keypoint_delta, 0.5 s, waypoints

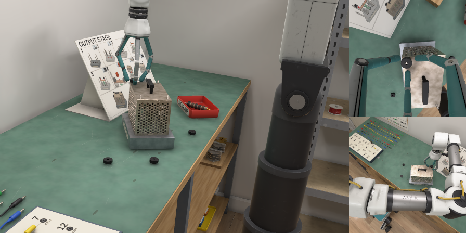R -98 387 1322, 0 100 0, 93 0 -36, 38, tips 0 -26 199, 22 13 199, -22 13 199. Base. Camera 560, 3 36 93, 100 -9 0

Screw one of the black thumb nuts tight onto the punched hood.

R499500499516500436485500565t500500500i500500500m501499499
